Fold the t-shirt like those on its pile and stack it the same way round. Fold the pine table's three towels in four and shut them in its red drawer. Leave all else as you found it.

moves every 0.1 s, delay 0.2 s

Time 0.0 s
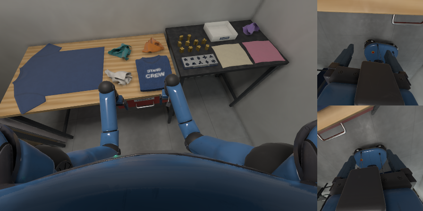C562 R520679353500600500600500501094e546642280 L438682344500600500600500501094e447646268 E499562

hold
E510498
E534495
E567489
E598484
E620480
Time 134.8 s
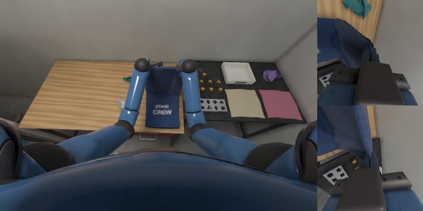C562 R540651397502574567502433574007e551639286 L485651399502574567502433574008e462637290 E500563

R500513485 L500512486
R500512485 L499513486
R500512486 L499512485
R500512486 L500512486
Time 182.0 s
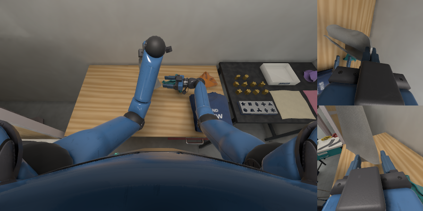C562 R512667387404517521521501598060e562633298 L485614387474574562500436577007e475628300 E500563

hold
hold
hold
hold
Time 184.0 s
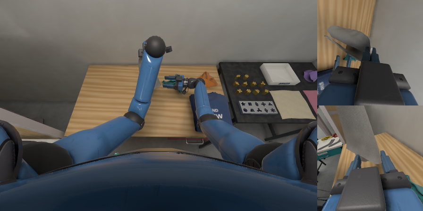C562 R512667387404517521521501598060e562633298 L485614387474574562500436577007e475628300 E500563

hold
hold
hold
hold
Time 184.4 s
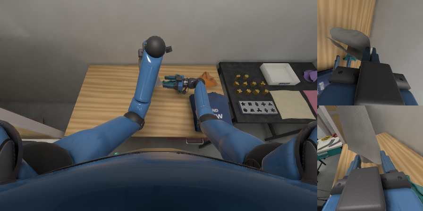C562 R512667387404517521521501598060e562633298 L485614387474574562500436577007e475628300 E500563

hold
hold
hold
hold
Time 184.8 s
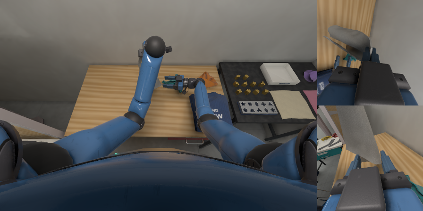C562 R512667387404517521521501598060e562633298 L485614387474574562500436577007e475628300 E500563

hold
hold
hold
hold
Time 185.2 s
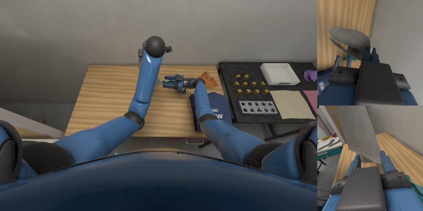C562 R512667387404517521521501598060e562633298 L485614387474574562500436577007e475628300 E500563

hold
hold
hold
hold
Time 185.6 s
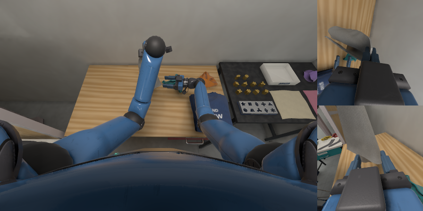C562 R512667387404517521521501598060e562633298 L485614387474574562500436577007e475628300 E500563

hold
hold
hold
hold
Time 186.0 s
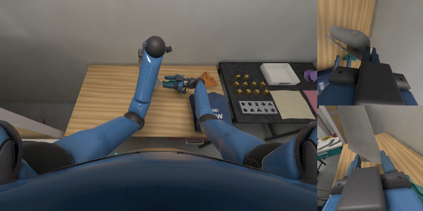C562 R512667387404517521521501598060e562633298 L485614387474574562500436577007e475628300 E500563

hold
hold
hold
hold
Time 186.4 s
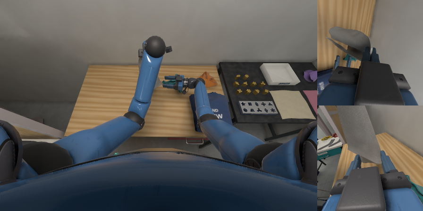C562 R512667387404517521521501598060e562633298 L485614387474574562500436577007e475628300 E500563

hold
hold
hold
hold
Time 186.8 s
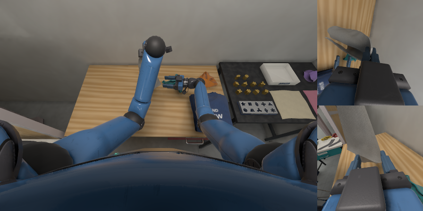C562 R512667387404517521521501598060e562633298 L485614387474574562500436577007e475628300 E500563

hold
hold
hold
hold
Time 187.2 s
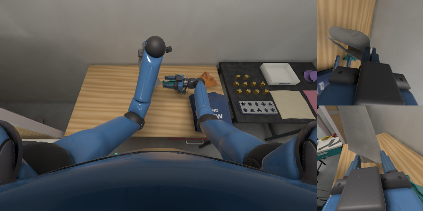C562 R512667387404517521521501598060e562633298 L485614387474574562500436577007e475628300 E500563

hold
hold
hold
hold
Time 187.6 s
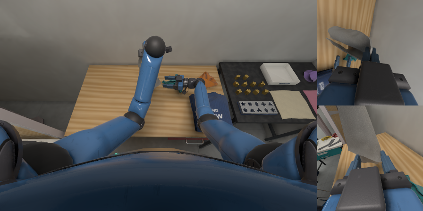C562 R512667387404517521521501598060e562633298 L485614387474574562500436577007e475628300 E500563

hold
hold
R500500496500501500500 L499500500500498500500
R500500492500504500500 L496500501500497500500
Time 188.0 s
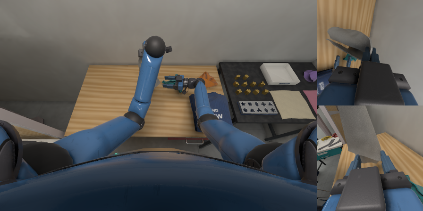C562 R512667387404517521521501598060e562633298 L485614387474574562500436577007e475628300 E500563

R499500486500507500500 L494499502500496500500
R498500481501508500503 L492499502500495500500
R497500478501510500500 L491499503500493500500
R496499477500512500500 L489500503500492500500
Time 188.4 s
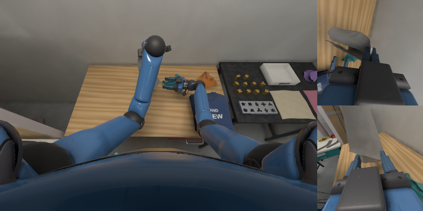C562 R512667382406517528529501596060e560640285 L483615388471574561496436577007e475627301 E500563

R495499478500512500500 L489500503500492500500
R494500480500512501500 L489500504500493500500
R493500483500512501500 L489500504500492500500
R492500486501512500500 L490500504500492500500
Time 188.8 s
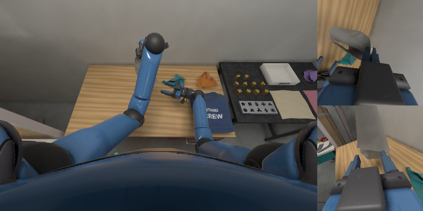C562 R510667373412518544545500589063e558646265 L478615390464574557487436576007e474625304 E500563

R492500490501512500500 L490500504500492500500
R492500494500512500503 L490500504500493500500
R491499497500511500500 L491500504500493500500
R489499498500510500500 L491500504500493500500
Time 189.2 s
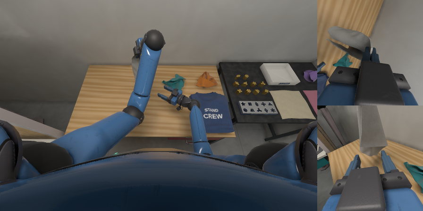C562 R507667367422517560561500579063e557648251 L474615391457574552478436574007e474623306 E500563

R487499499500510500500 L491500503500494500500
R485499499500510500500 L491500503500494500500
R484499499500510500500 L491500503500494500500
R483499499500510500500 L491500503501494500500
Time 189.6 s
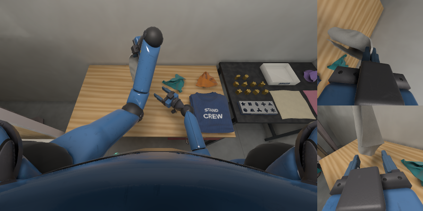C562 R501667367434518573574500567066e558648246 L469615393452574546470436571007e474621308 E500563

R484499499500509500500 L493499503501495500500
R487499499500507500500 L495499502500496500500
R489498500500505500500 L496500501500496500500
R489498500500505500500 L496500501500496500500
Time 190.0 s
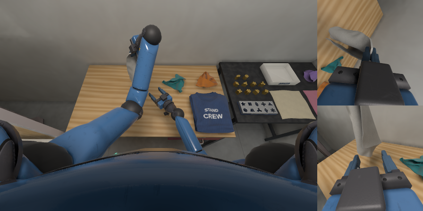C562 R494666366444518581582500557066e559647246 L466615395448574543465436568007e473620310 E500563

R489499500500505500500 L496500501500497500500
R490499500500504501500 L497499501500498500500
R490500499500503500500 L497499501500498500500
R490499499500504500500 L497499501500497500500
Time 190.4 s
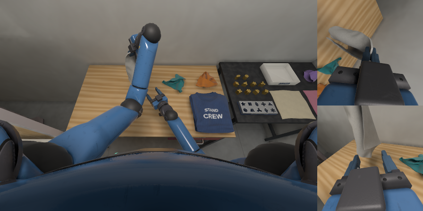C562 R489666366450518585586500551066e558648247 L464616395446574540462436566007e473619311 E500563

R489498500500505500500 L496500501500497500500
R486498500500506500500 L495500502500497500500
R485498500500506500500 L495500502500496500500
R487498500500505500500 L496500501500496500500
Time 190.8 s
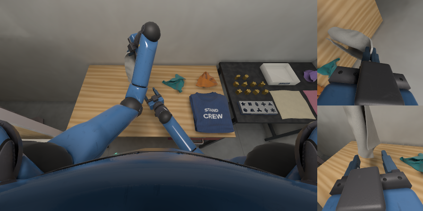C562 R484665366456517588589500545066e556648250 L463615396444574538459436565007e472618313 E500563

R490498500500504501500 L497500501
R495499500 L499499500
hold
hold
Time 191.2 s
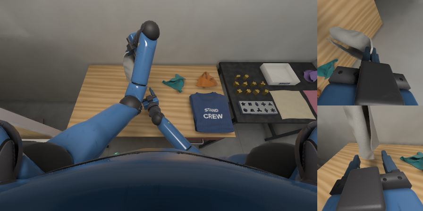C562 R479665366462517591592500538066e554647253 L461616397443574535456436563007e472617313 E500563

hold
hold
hold
hold
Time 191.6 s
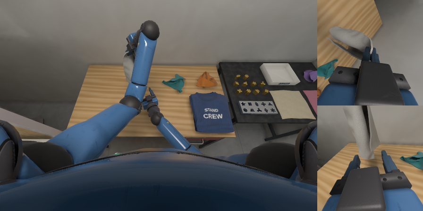C562 R479665367462517591592500538066e554647253 L461615396443574536456436563007e472617314 E500563

hold
hold
hold
hold
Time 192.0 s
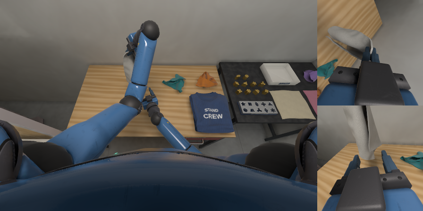C562 R479665367462517591592500539066e554647253 L461616396443574536456436563007e472617313 E500563

hold
hold
hold
hold
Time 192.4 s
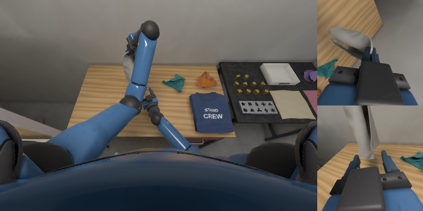C562 R479665367462517591592500539066e554647253 L461615396443574536456436563007e472617313 E500563

hold
hold
hold
hold
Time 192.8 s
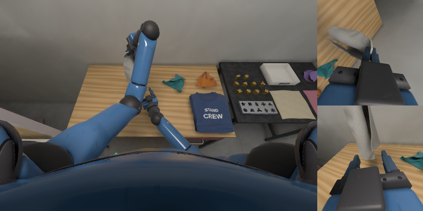C562 R479665367462517591592500539066e554647253 L461615396443574536456436563007e472617313 E500563

hold
hold
hold
hold
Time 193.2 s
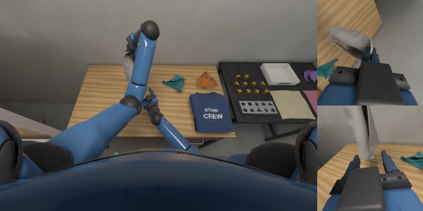C562 R479665367462517591592500539066e554647253 L461615396443574536456436563007e472617313 E500563

hold
hold
hold
hold
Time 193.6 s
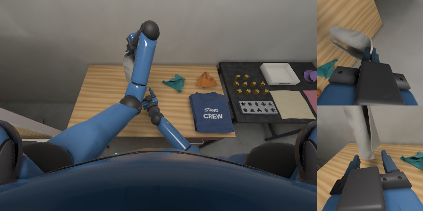C562 R479665367462517591592500539066e554647253 L461615396443574536456436563007e472617313 E500563

hold
hold
hold
hold
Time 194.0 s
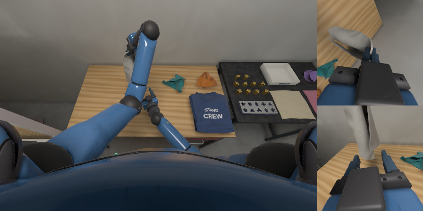C562 R479665367462517591592500539066e554647253 L461615396443574536456436563007e472617313 E500563

hold
hold
hold
hold
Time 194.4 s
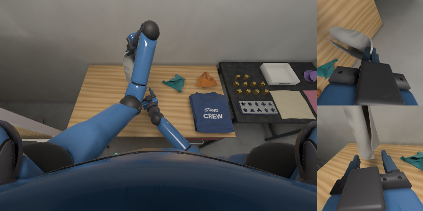C562 R479665367462517591592500539066e554647253 L461615396443574536456436563007e472617313 E500563

hold
hold
hold
hold
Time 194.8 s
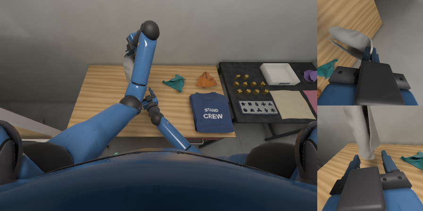C562 R479665367462517591592500539066e554647253 L461615396443574536456436563007e472617313 E500563

hold
hold
hold
hold
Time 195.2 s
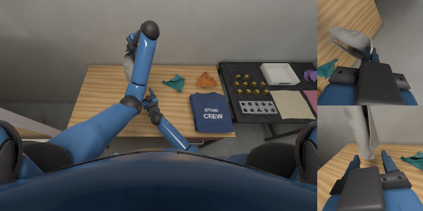C562 R479665367462517591592500539066e554647253 L461615396443574536456436563007e472617313 E500563

hold
hold
R499501502500501500497
R499503504500502500500
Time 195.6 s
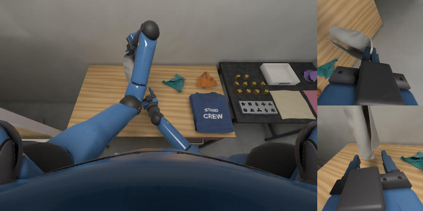C562 R479665367462517591592500539066e554647253 L461615396443574536456436563007e472617313 E500563

R498505506500503499500
R497507509500503499500
R496506512500504500496
R497506513500505500493
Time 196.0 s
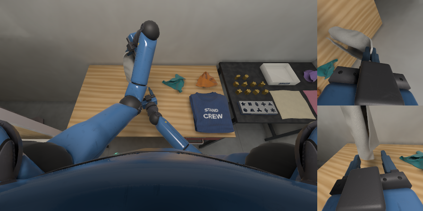C562 R478667369466517592594500535063e551647256 L461615396443574536456436563007e472617314 E500563

R497506513500505500500
R497506514500505500497
R497504514500503500500
R497502514500502500496
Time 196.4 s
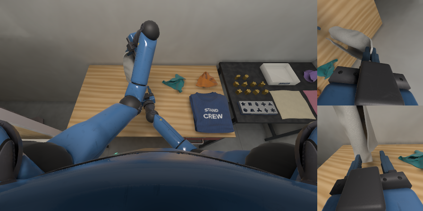C562 R477670376473517595596500528053e546646262 L461615396443574536456436563007e472617313 E500563

R497502515
R497501515
R497501513
R498501511500500500496
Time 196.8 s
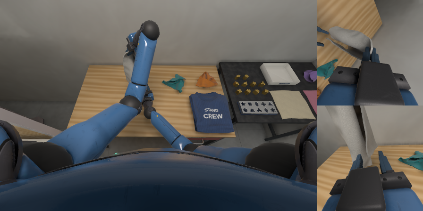C562 R475671383475517595597500526049e541644267 L461615396443574536456436563007e472617313 E500563

R498500509
R499500506
R500499503
hold
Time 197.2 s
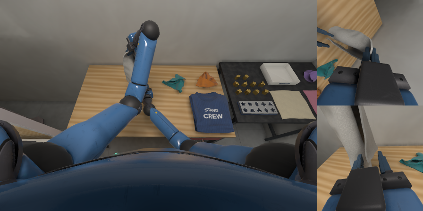C562 R475671387475517595597500526045e539643271 L461616396443574536456436563007e472617313 E500563

hold
hold
hold
hold
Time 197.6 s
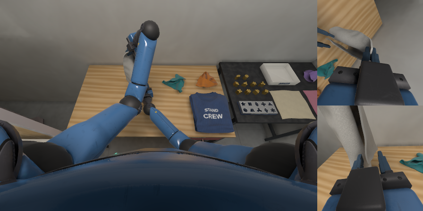C562 R475671387475517595597500526045e539643271 L461615396443574536456436563007e472617314 E500563

hold
hold
hold
hold
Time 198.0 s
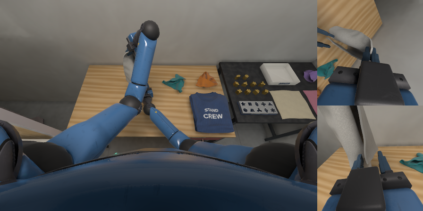C562 R475671387475517595597500526045e539643271 L461615396443574536456436563007e472617313 E500563

hold
hold
hold
hold
hold
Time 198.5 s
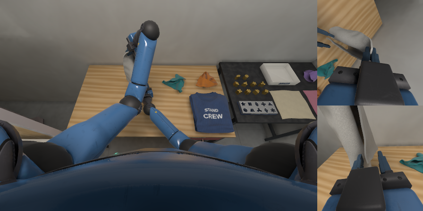C562 R475671387475517595597500526045e539643271 L461615396443574536456436563007e472617313 E500563

hold
hold
hold
hold
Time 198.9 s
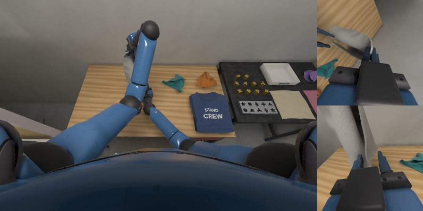C562 R475671387475517595597500526045e539643271 L461615396443574536456436563007e472617313 E500563

hold
R500500500500500500475
hold
hold
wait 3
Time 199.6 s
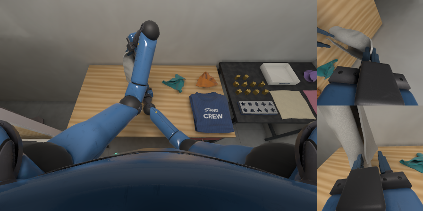C562 R475671387475517595597500526034e539643271 L461615396443574536456436563007e472617313 E500563

R500499499500500500480
hold
R500500500
hold
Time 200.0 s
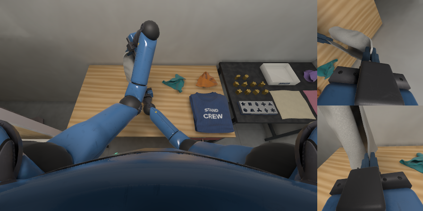C562 R475671387475517595597500526003e539643271 L461615396443574536456436563007e472617313 E500563

hold
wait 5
R502499500499499498500 L498500500500501499500
R504498500499497495500 L495501500500502499500
R506497501498496492500 L492502500500504498500
